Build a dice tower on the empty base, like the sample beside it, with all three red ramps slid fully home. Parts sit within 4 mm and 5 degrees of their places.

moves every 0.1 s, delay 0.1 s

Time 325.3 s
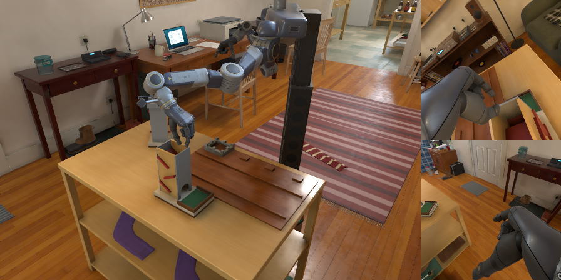C530 R525634745485582445404500527072t515488623i515606624m506544574r490540566l479539559e597652737 L478641488507599492416510553008t515469624i516437626m506457574r490459565l478461559e523598539

hold
hold
hold
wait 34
B498501502
B491507512
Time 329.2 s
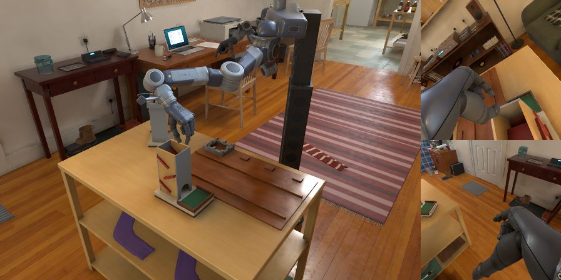C530 R525634745485582445404500527072t515488623i515606624m506544574r490540566l479539559e597652737 L478641488507599492416510553008t515469624i516437626m506457574r490460566l478461560e523598538

B479515528
B467523544
B458528556
B454531561
B455530559
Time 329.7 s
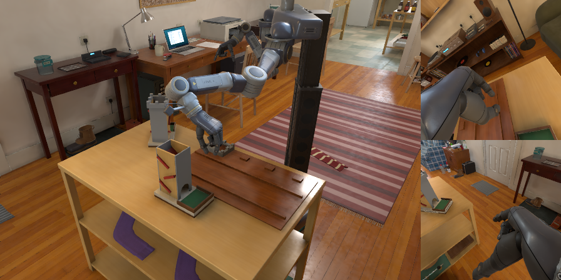C530 R526634720493582443401500512072t515488623i515606624m506544574r490540566l479539559e598652722 L517641460509599493409511540008t515469624i516437626m506457574r490460566l478461560e560598513

B461526551
B471520539
L496497506 B484511523
hold
hold
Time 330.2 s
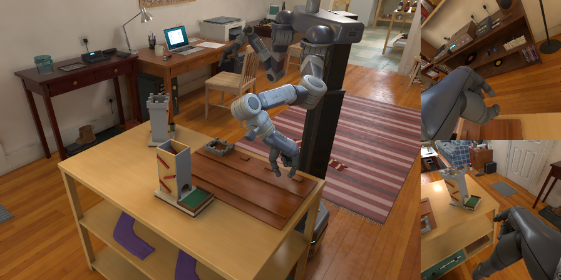C530 R531633696501582443400500497072t515488623i515606624m506544574r490540566l479539559e601652711 L561641438509600495404510526008t515469624i516437626m506457574r490460566l478461560e588598499

hold
hold
hold
hold
hold
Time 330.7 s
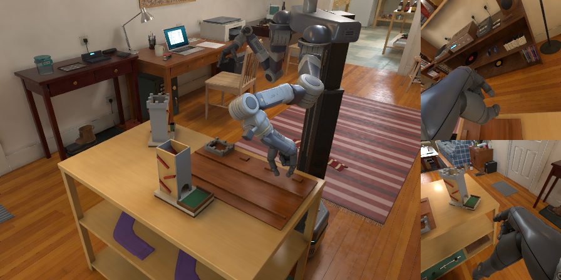C530 R530634697502582443400500498072t515488623i515606624m506544574r490540566l479539559e601652711 L559641438509599495404510526008t515469624i516437626m506457574r490460566l478461560e587598499

hold
hold
hold
hold
hold
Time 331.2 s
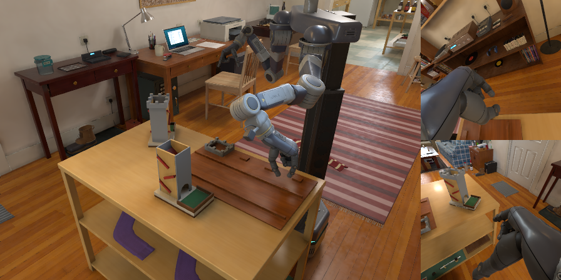C530 R529634697502582443400500498072t515488623i515606624m506544574r490540566l479539559e601652711 L559641439509599495404510527008t515469624i516437626m506457574r490460566l478461560e587598499

hold
hold
hold
hold
hold
hold
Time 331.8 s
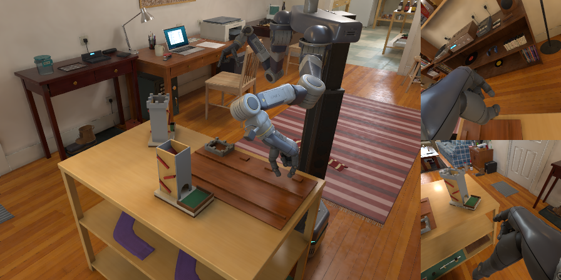C530 R530634697501582443400500498072t515488623i515606624m506544574r490540566l479539559e601652711 L559641438509599495404510526008t515469624i516437626m506457574r490460566l478461560e587598499

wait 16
L497502513500505502500t500505501i499495500e515507497
L492506527499511504500e532505492
L490510536499515505500t500504500e536502492
L489511542500517506500i500499500e531505495
L487511544500518506500e527506498
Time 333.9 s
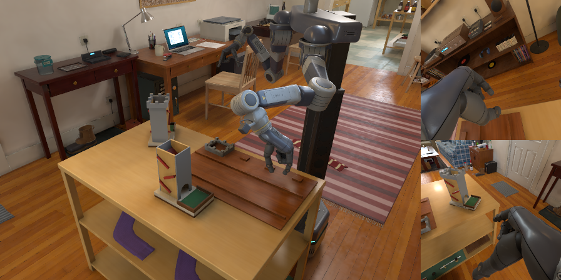C530 R530634697501582443400500498072t515488623i515606624m506544574r490540566l479539559e601652711 L554645452501600492411505546015t515474624i515432626m506456574r490460566l478461560e601601497

L486511544500519506500e524499498
L487512543500519506500e519490497
L488512543501518506500e514496499
L488512543501517506500e510505501
L487511542500518506500e506510502
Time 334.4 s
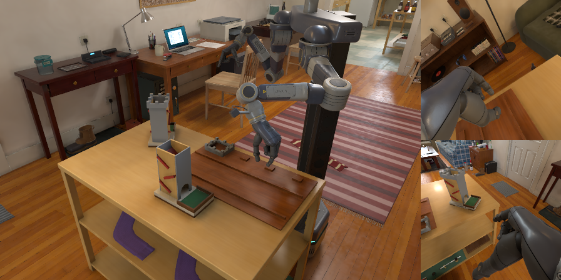C530 R530634697502582443400500497072t515488623i515606624m506544574r490540566l479539559e601652711 L547651473489599493430497571015t515474624i515432626m506456574r490460566l478461560e611600496

L487511541500518506500e505510502
L487511541500518506500e504510502
L487512541500518506500e502509502
L487512542500518506500
L487511542500518506500
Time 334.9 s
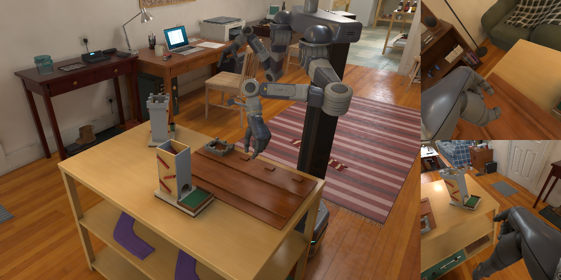C530 R530634697502582443400500498072t515488623i515606624m506544574r490540566l479539559e601652711 L538657496477597498458492590015t515474624i515432626m506456574r490460566l478461560e612606497

L487511541499518506500e496509502
L487512541499518506500e493507502
L487512541500518506500e492508503
L487512541500518506500e491508503
L487511541500518506500e489508503
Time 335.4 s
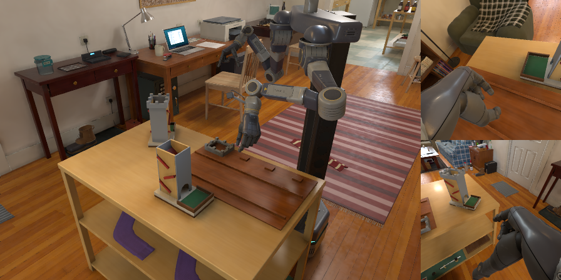C530 R530634697502582443400500497072t515488623i515606624m506544574r490540566l479539559e601652711 L529664521466594508496490599015t515474624i515432626m506456574r490460566l478461560e608611499

L487511541500518506500e487509504
L487512540500518506500e486508504
L487512540500518506500e485508505
L487511540499518506500e483508506
L487511541499518506500e482509507
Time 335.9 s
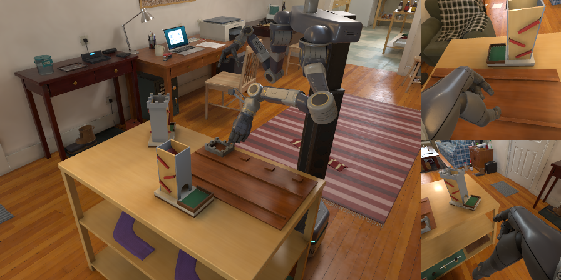C530 R530634697502582443400500498072t515488623i515606624m506544574r490540566l479539559e601652711 L522670542461590518527492596015t515474624i515432626m506456574r490460566l478461560e600615501

L486512540500518506500e482509508
L486512540500518506500e482508508
L487513539500517506500e481508509
L488519535500515506500e483511511
L489525528500511504500e487514511
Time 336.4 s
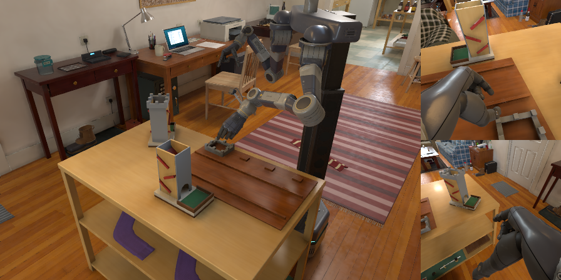C530 R530634697501582443400500498072t515488623i515606624m506544574r490540566l479539559e601652711 L514678564459586531558498582015t515474624i515432626m506456574r490460566l478461560e590620506

L493527517500506502500e492514511
L496525507e497513509
L499515502500501501500e499507505
hold
hold
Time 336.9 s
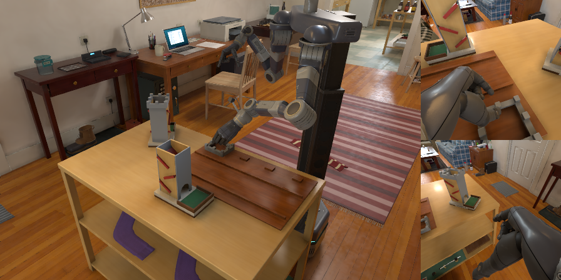C530 R530634697502582443400500498072t515488623i515606624m506544574r490540566l479539559e601652711 L510689571459585534565500576015t515474624i515432626m506456574r490460566l478461560e587625510

hold
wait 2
L500499499
L500499498
hold
hold
